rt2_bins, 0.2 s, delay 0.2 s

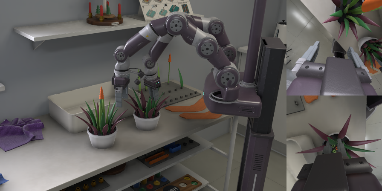R 425 -100 171, -14 -17 -98, -76 64 0, 22. L 523 238 283, 0 0 -100, 0 -100 0, 94. Base. Camera 143 1649 922, 18 -90 -39, -98 -20 2

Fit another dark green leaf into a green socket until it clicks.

0 128 128 127 128 128 128 254 128 128 128 128 128 128 0 128 128 128
